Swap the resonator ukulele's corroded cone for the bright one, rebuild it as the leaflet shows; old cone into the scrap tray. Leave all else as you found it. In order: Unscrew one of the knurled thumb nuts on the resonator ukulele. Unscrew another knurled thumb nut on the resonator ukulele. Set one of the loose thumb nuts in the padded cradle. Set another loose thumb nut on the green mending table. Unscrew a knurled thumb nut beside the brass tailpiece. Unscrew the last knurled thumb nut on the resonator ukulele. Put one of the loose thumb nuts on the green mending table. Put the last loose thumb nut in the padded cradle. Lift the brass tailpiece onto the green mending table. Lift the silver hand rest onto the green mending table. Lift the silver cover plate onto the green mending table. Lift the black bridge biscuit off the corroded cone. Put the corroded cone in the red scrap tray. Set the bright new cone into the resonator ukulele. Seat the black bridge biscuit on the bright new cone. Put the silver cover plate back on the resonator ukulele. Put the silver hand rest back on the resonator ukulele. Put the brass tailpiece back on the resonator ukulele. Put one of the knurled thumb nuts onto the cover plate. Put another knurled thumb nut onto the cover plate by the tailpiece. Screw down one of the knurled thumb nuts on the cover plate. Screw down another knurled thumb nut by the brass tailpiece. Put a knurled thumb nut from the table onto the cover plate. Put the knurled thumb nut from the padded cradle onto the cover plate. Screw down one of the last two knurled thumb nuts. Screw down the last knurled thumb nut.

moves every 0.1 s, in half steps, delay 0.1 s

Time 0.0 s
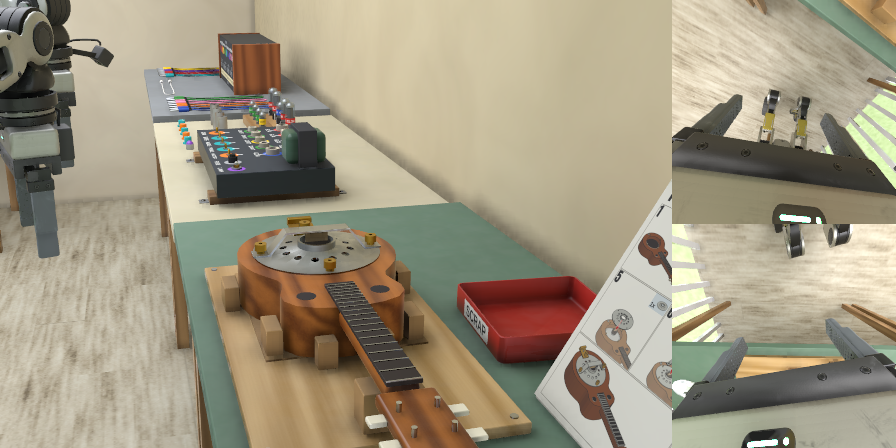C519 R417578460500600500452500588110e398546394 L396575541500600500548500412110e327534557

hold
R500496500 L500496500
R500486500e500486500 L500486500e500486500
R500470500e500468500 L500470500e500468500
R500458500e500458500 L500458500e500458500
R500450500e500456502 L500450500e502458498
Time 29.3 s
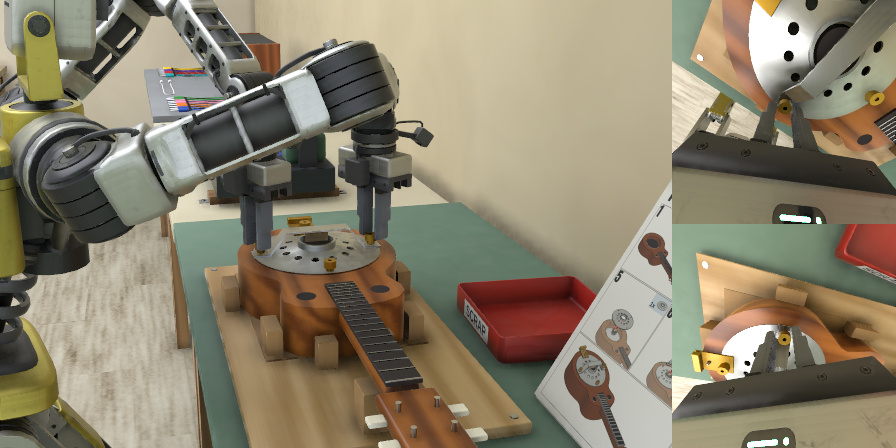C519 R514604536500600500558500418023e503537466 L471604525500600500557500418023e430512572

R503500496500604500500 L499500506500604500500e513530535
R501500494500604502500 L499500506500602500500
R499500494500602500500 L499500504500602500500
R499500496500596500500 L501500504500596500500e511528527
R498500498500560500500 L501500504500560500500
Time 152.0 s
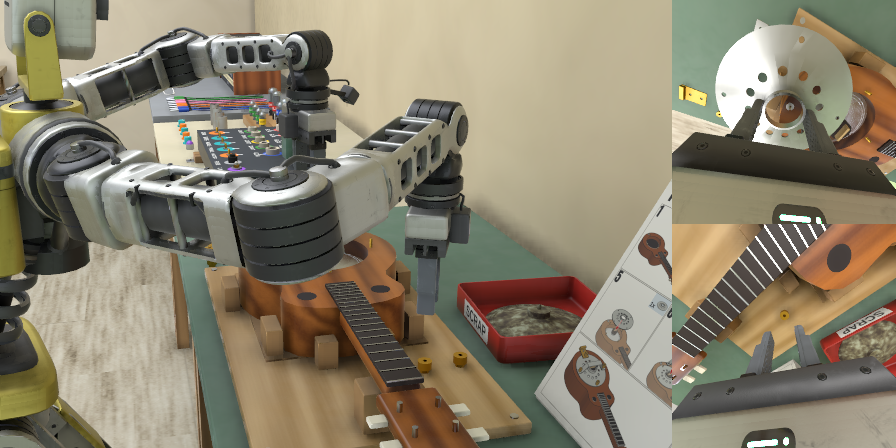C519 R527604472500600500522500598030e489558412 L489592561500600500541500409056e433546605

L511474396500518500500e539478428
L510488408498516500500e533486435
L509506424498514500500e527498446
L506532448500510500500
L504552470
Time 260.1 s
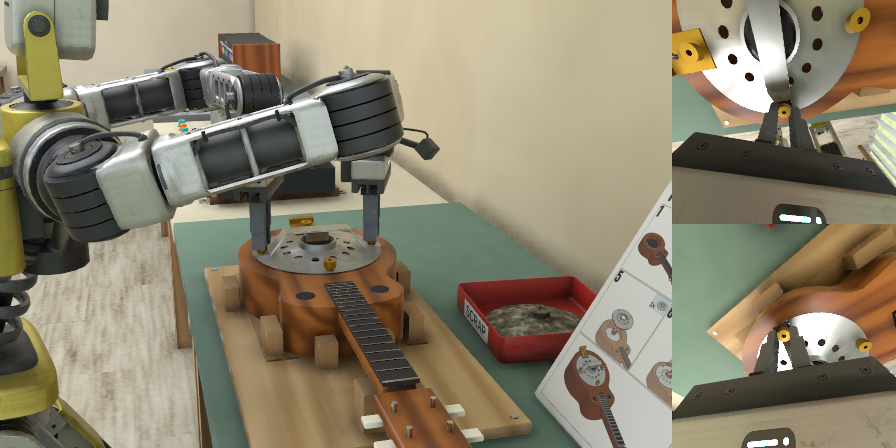C519 R513604536500600500480500402017e505545464 L472604526500600500480500402016e444555592

hold
hold
R500500500500502500510 L500500498500502500510
R500500500500502500508 L500500498500502500509
hold
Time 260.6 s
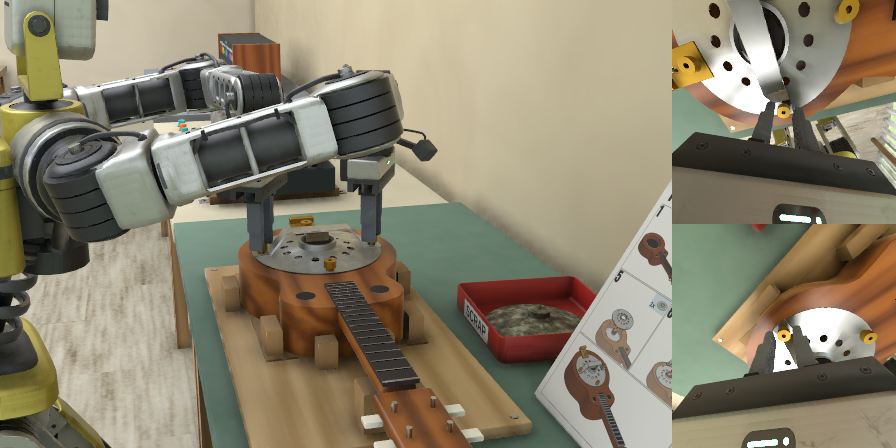C519 R513604536500600500472500404027e505544464 L472604526500600500472500404026e444555592

hold
hold
hold
R500484500 L500486502
R500464498 L497468504
R501444486 L492448511
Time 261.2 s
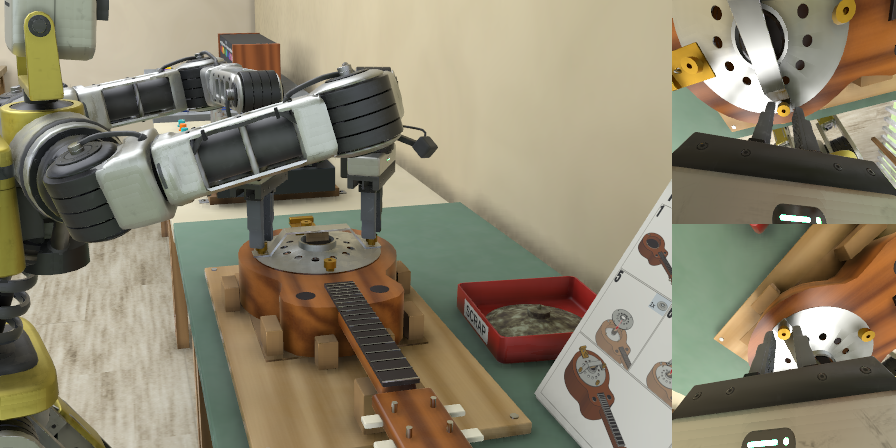C519 R513602536500600500472500404025e505544464 L472602526500600500472500404025e444554592

R502432470500500500535 L483436523500500500535
R503434445 L472436537
R502446427 L464442550e458456545
R502460427 L466456548e453448542
R501474443 L472470537
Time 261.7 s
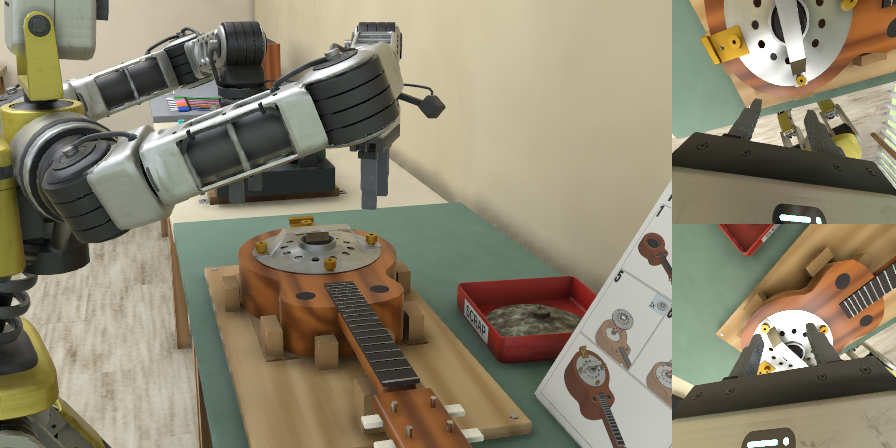C519 R514586522501600500472500404060e503538453 L466586535501600500472500404060e438546599

R500488469 L484484521
R502496490
hold
hold
hold
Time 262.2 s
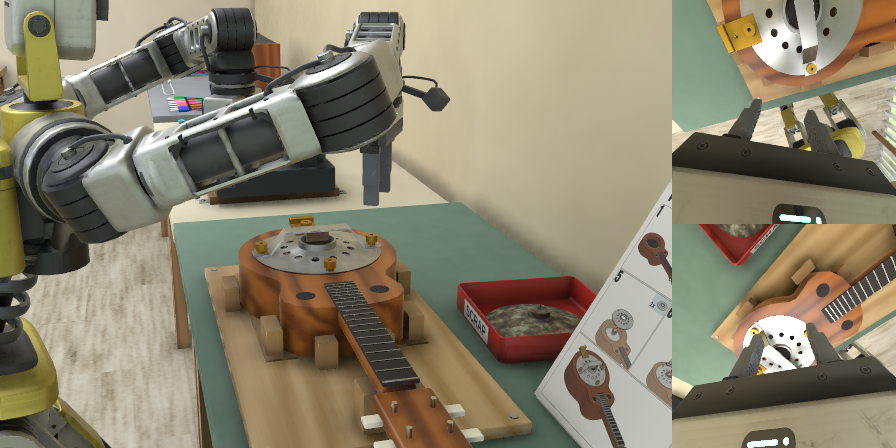C519 R514583517500600500472500404060e501538446 L463583539500600500472500404060e433541604

hold
hold
hold
hold
hold
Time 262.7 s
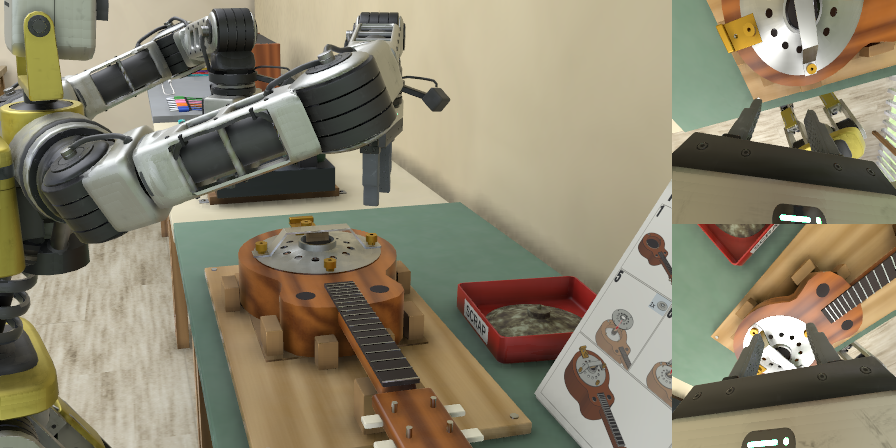C519 R514583517500600500472500404060e501538446 L463583539500600500472500404060e433541604

hold
hold
hold
hold
hold
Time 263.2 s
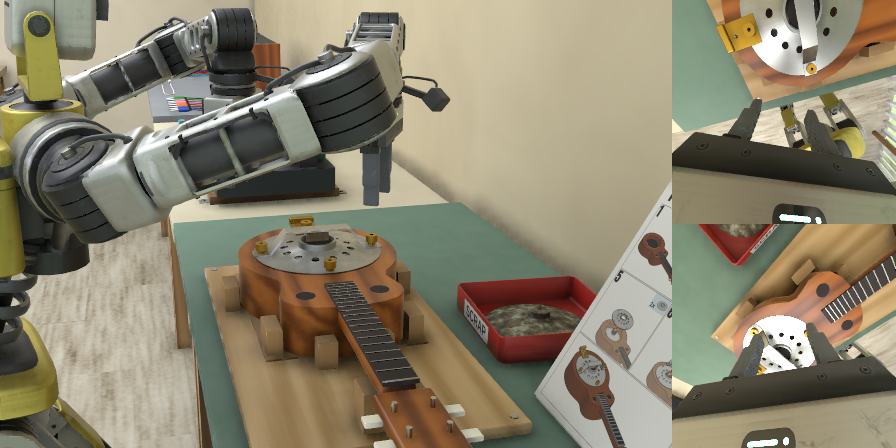C519 R514583517500600500472500404060e501538446 L463583539500600500472500404060e433541604

done
